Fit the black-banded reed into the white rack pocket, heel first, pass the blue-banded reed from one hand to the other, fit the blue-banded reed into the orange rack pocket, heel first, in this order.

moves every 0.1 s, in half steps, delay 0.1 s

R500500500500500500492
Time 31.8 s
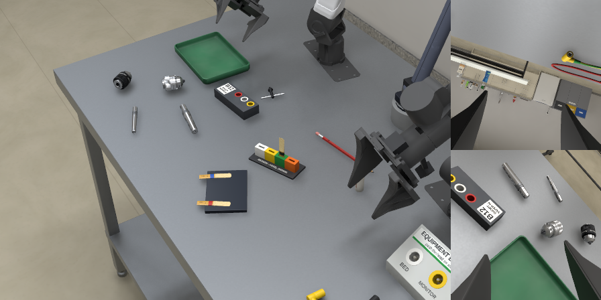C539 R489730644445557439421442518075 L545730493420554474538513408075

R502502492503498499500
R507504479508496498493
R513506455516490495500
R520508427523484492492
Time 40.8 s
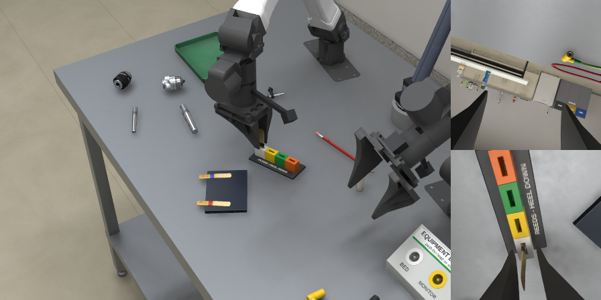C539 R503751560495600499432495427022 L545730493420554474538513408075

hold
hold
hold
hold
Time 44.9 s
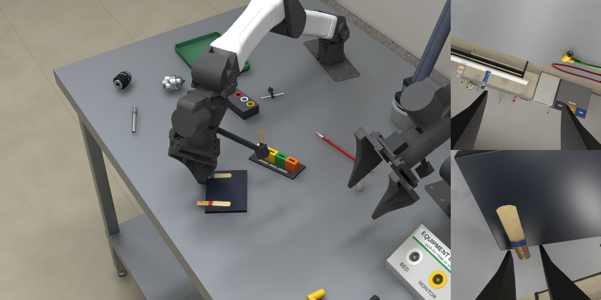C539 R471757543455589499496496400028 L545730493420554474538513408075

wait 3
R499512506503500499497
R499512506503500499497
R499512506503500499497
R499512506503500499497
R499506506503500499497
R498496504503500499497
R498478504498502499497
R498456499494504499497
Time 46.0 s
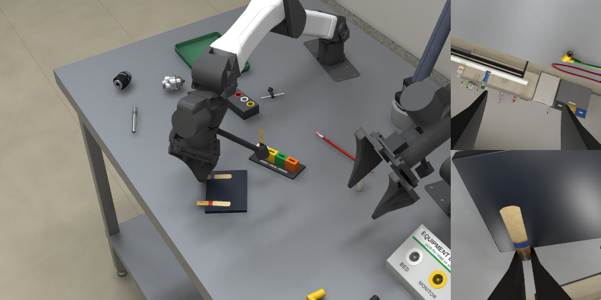C539 R471757543455589499496496400010 L545730493420554474538513408075

R503450499487508495497
R509452500478512491497
R513458505471518487497
R519462512467522485497
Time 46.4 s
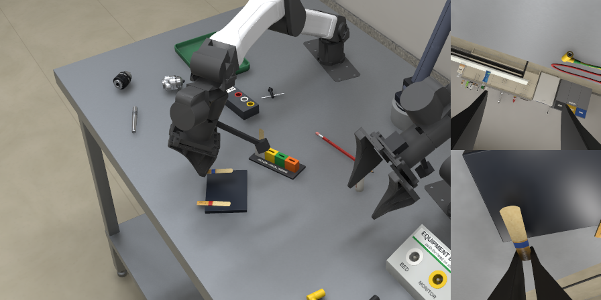C539 R472753544458591496492492401010 L545730493420554474538513408075

R521464511464524483500 L494496506502500501492
R523468512463524480500 L484492517504502500500
R523472512463522480500 L467486537508504498493
R522474514465522481497 L449478561513508498500
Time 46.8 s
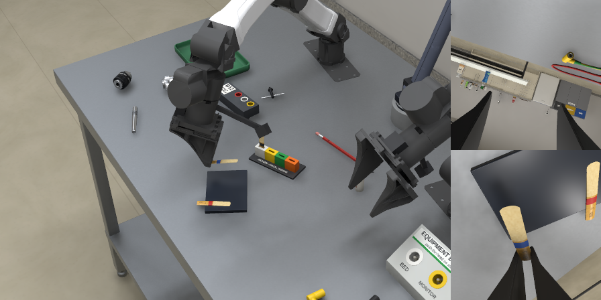C539 R475748546466593484478476406010 L544731494420555475538514409067

R524474515465524481497 L434474583517512498492
R524472515465524481497 L426472597522512496500
R524472515463524480497 L422474604523514494493
R522470514463522480500 L422476608526516493500
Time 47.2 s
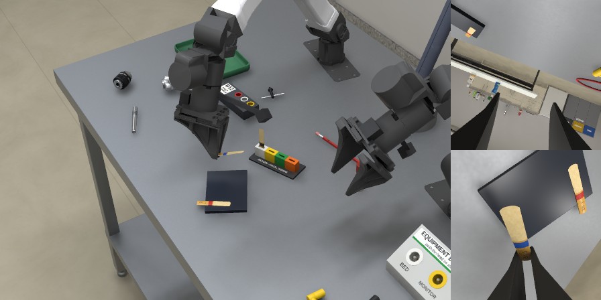C539 R480746548474592470462462416010 L536729506421560486533521408052

R524472515463522480497 L421480610526516493492
R525472513466522480500 L421480610526516493500
R525472513466524480497 L419478611526516493493
R524472515464524479500 L419478611524516493500
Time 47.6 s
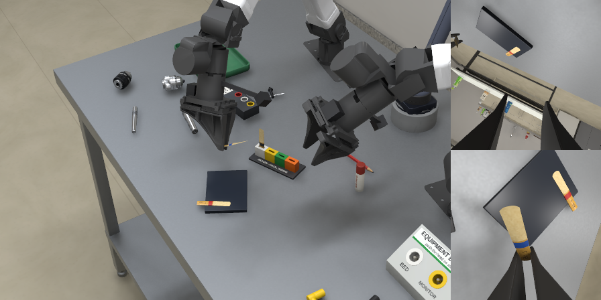C539 R484742550480587455447452430010 L523726524424565502526533409037

R524472515463522480497 L421478610524516493492
R524474515465522481497 L426480606524514493500
R520476513470518484500 L438482592522512493500
R515480510475514487497 L454488571516510495500
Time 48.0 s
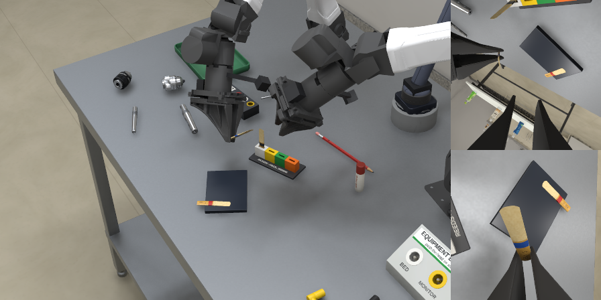C539 R488739552483579441433447448010 L511723541429568518520544412022

R510484507484510492500 L469490549511508497500
R506488506491506495497
R503490504495502497497
R502490501496500500497
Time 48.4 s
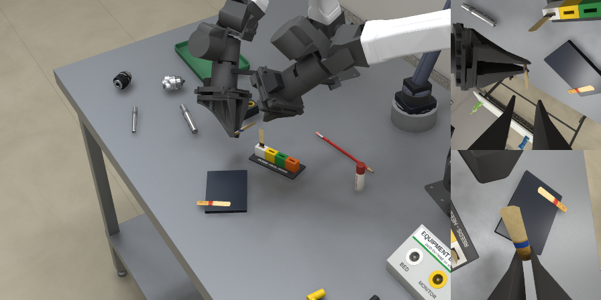C539 R490738554484575435426447458010 L505722550432568525518549415022

R500492500496500500497 L495496509
R500492500496500500497
R502492501496500500497
R502494501497502501497
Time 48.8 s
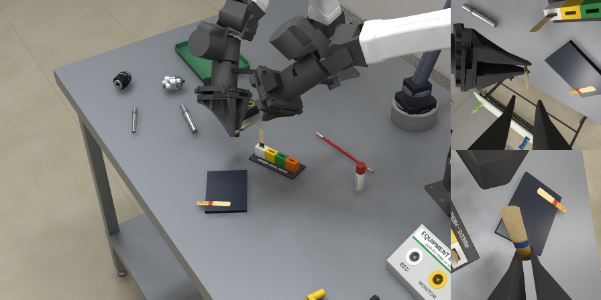C539 R490737554484574435426447458010 L505722550432569525518549415022

R501494503498502499497
R499492502497502501497
L491498509
R499492502497500501497 L482504509502502501500
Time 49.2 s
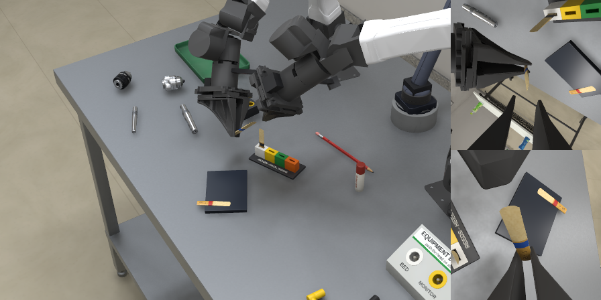C539 R490737554484574434426447458010 L505722550432569525518549415022

R499492502497502501497 L474514511502504501500
R500492500497500501497 L466522514504506500500
R499492502497500501497 L463528519
R499492502497500501497 L461528518
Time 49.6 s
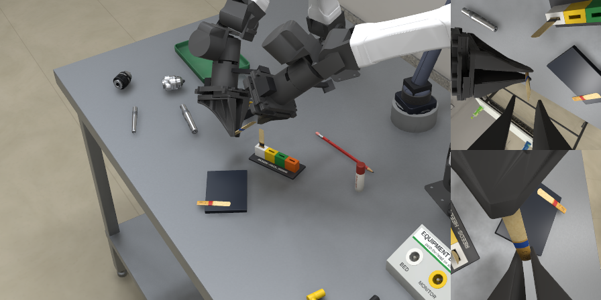C539 R490737554484574434426447458010 L502726552433569527517550415022

R499492502497500501497 L461526518
R500494500497500501497 L462524516501500503500
R500494500497500501497 L466522514
R499492502497500501497 L472518510
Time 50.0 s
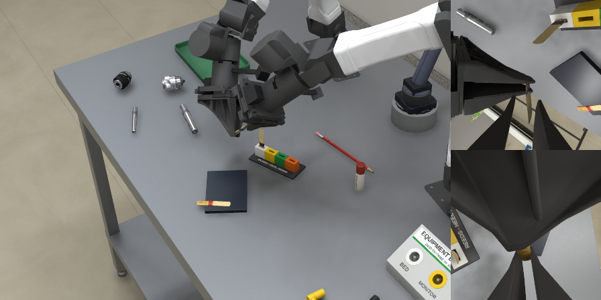C539 R490737554484574434426447458010 L496731554433569528516550415022

R499492502500500500497 L477510508
R502494501500500500497
R499492502497500501497 L487498507
R497492501497502501497
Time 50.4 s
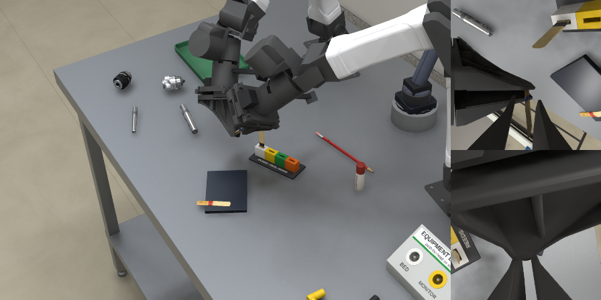C539 R490738554485574434426447458010 L494734555434569528516550415022

R500492500497500501497 L491496504501498503478
R500492500499500502497 L491496504
R500492500499500502497
hold
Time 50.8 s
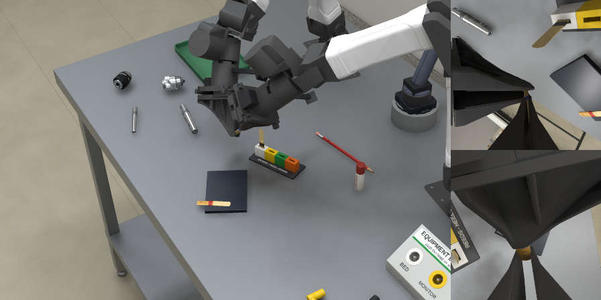C539 R490737554484574434426447458010 L494734555433569527517550415002

hold
R499492502497500501497
R499492502497500501497
R500492500499500502497
R500494500499500502497
R499492502499500502497
R499492502499500502518
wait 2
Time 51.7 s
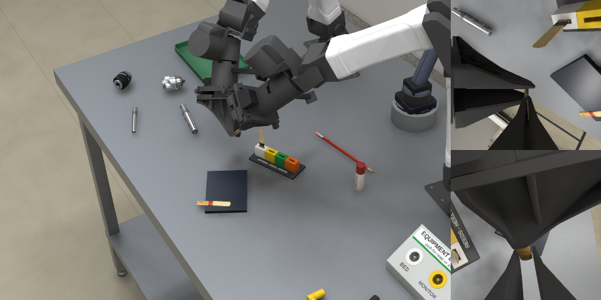C539 R490737554484574434426447458025 L494734555433569527517550415002

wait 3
R503488511500500500500
R505482521 L493496505502500501500
R506468540 L499500502498506499500
R505458559498502504500 L507502499496512495500
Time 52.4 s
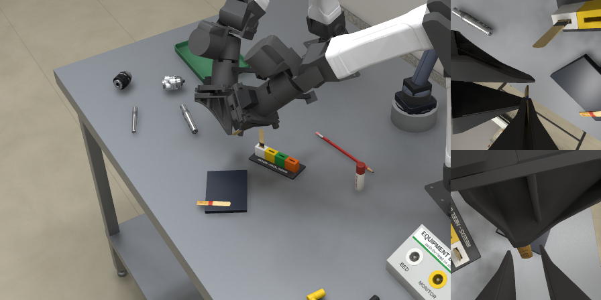C539 R490736555484574434426447458028 L494734554433569527517550415002

R503454576495504504500 L518506496490522493500
R500458581495506504500 L524508493488530489500
R501468571496506503500 L528510490484536487500
R502478556496504503500 L531508489482538486500
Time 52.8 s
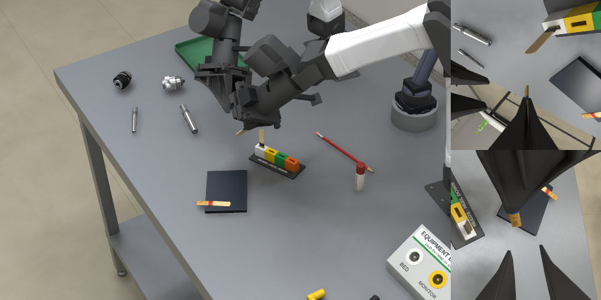C539 R489729565481572433426444461028 L497734554439573531509546411002

R505488534 L532508490482540486500
L534506491482542486500
L535508494482542486500
L535508494484542487500
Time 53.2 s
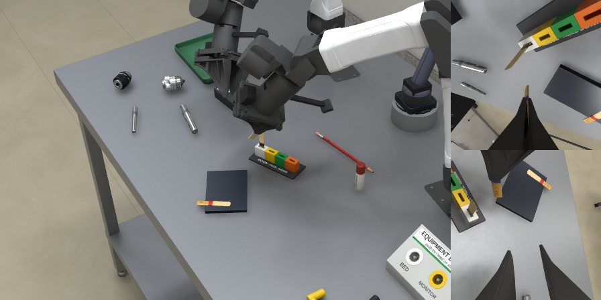C539 R488726572478571433426443464028 L503735553452580536491536407002

L533508493484542487500
L533506493482542486500
L532506490482542486500
L536506492482542486500
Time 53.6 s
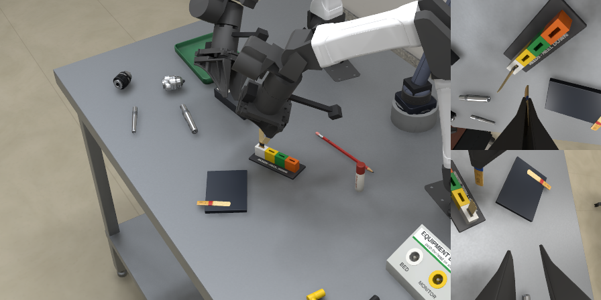C539 R488726572478571433426443464028 L509737551467587537471528408002

L536508492482542486500
L534508491481542488500
L532508490481542488500
L532510490481540488500
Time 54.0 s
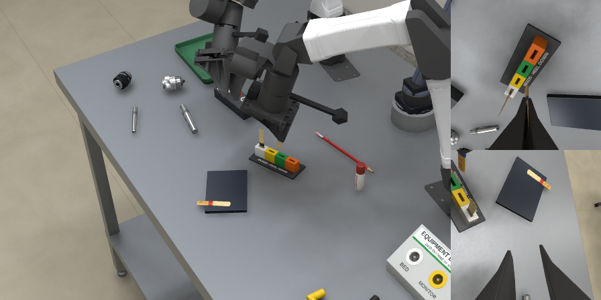C539 R488726572478571433426443464028 L515738549483593533452521415002

L532518492484534487500
L528528490488526489500
L514526494
L505524498496508498500
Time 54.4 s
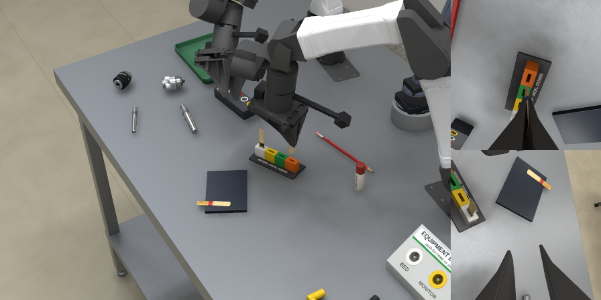C539 R488726572478571433426443464028 L520740547495596527437518424002

L502520501
hold
hold
hold
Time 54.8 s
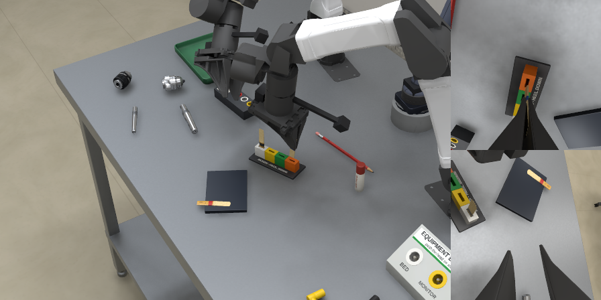C539 R488726572478571433426443464028 L520742547495596527435517426002

L503510499504500500500
L500508500511500501500
L502510501513500500500
L498508499512498502500
L499512497508498502500
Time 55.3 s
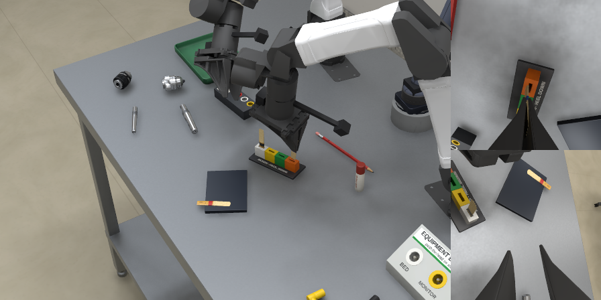C539 R488726572478571433426443464028 L520744548497595530435521427002

L499516497504500500500
hold
L501516498
hold
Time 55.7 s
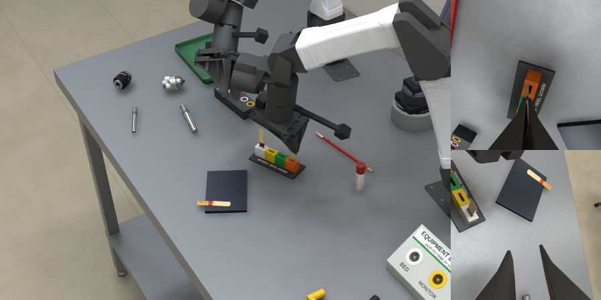C539 R488726572478571433426443464028 L520745547497594534437524426002

L499516497
hold
L502504501499498502500
L504494502498496504500
L496486500496494507500
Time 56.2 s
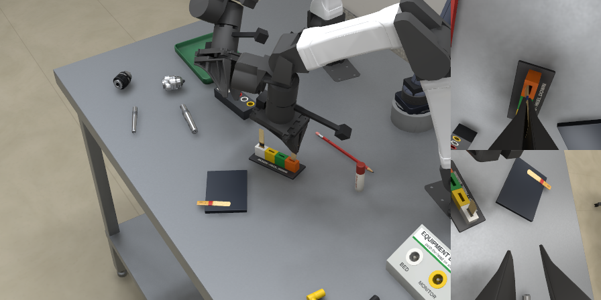C539 R488726572478571433426443464028 L521744548496594534437523426002

L490484502498496508500
L494498499497498505500
L498512499497500501500
L501516498
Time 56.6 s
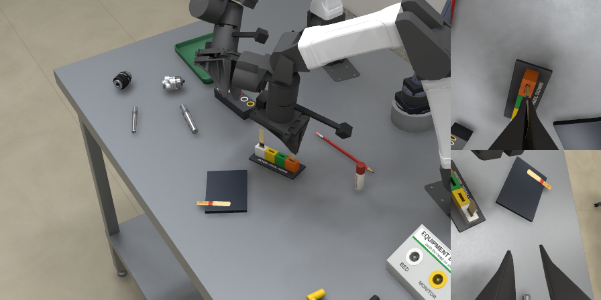C539 R488726572478571433426443464028 L520744547494595531438521425002

L503516499
hold
hold
hold
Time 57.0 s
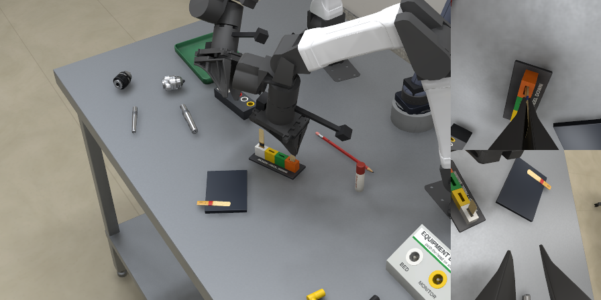C539 R488726572478571433426443464028 L520745547494595532438521425002

L502508501492500498500
L500508504484502496500
L499510506472502492500
L498512508466502491500
L498516508466502491500
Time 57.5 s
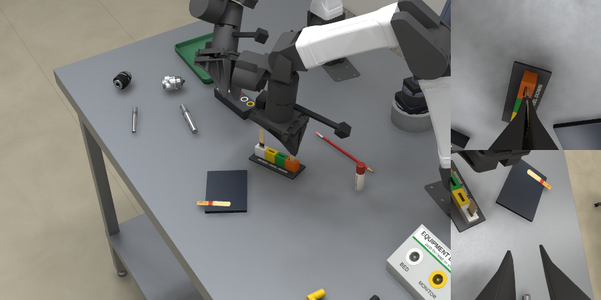C539 R488726572478571433426443464028 L520746548495597525437517424002

L498520508472500492500
L500524504
L503528504491500495500
hold
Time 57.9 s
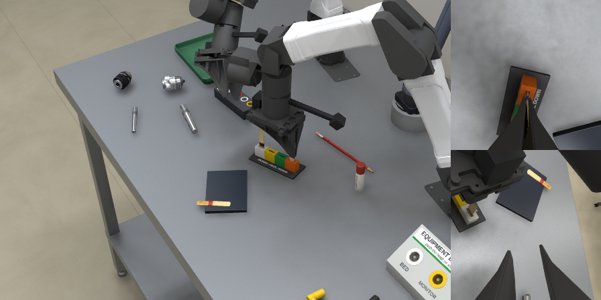C539 R488726572478571433426443464028 L520749549500600510437507422002

L504516502
hold
hold
L504516502497498496520
hold
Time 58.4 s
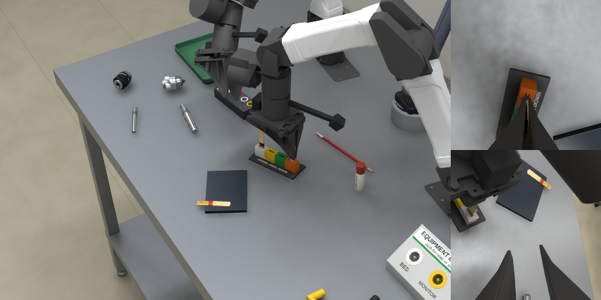C539 R488726572478571433426443464028 L520750549500600509437507423007

hold
L502510501498500499500
L499498502499500502500
L499478502501500503500
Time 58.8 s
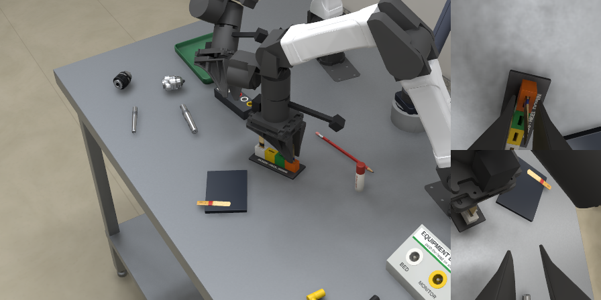C539 R488726572478571433426443464028 L520751549501600508438507422022

L498456499
L495436497502500505500
L493422496
L497416494
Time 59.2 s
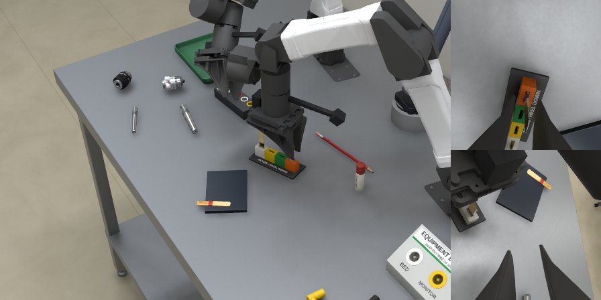C539 R488726572478571433426443464028 L520746548501600508438507422022

L507422483500502504500
L520434467500502500500
L529444454
L531448446503500499500
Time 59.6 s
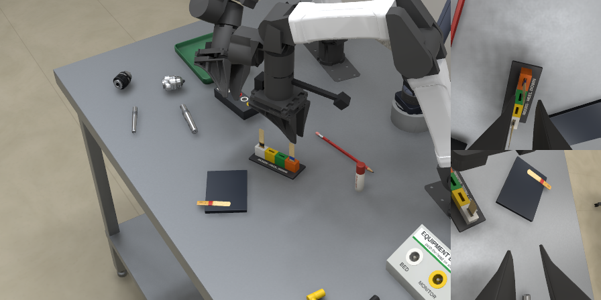C539 R488726572478571433426443464028 L522735545501600508437507423022

L529456450
L527468458
L519480472
hold
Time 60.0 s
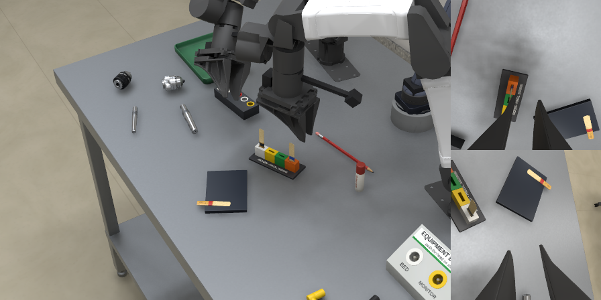C539 R488726572478571433426443464028 L526728538500600509437507422022

L509494491
hold
hold
hold
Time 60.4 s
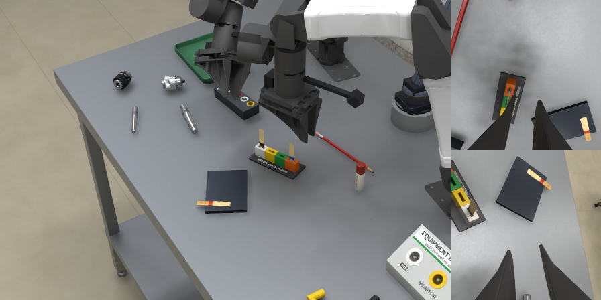C539 R488726572478571433426443464028 L527728536501600509437507422022

hold
hold
hold
hold
